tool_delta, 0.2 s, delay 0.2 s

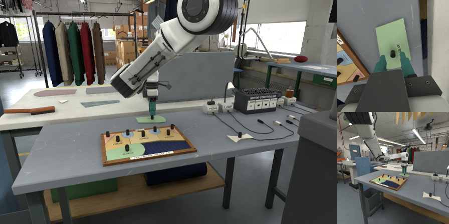R -81 384 1100, 0 100 0, -19 0 98, 38. Base. Camera 1295, 0 33 94, 100 -1 0

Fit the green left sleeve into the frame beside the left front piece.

R501500519500500500501 B500500500
